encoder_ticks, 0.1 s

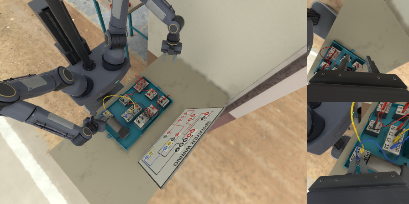R joints 28 28 18 113 2 61 -128, 335 -180 74, -32 54 -78, 86 51 0, 10. L joints -19 4 -37 105 -6 62 -71, 390 330 197, 12 -17 -98, 81 58 0, 50. Torso joints 470. Base. Camera 689 -186 946, -22 31 -93, 73 68 5
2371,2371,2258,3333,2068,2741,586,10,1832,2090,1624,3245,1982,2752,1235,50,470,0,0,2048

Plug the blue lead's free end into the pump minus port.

2371,2375,2257,3335,2066,2736,586,0,1832,2090,1624,3245,1982,2753,1235,50,470,0,0,2048
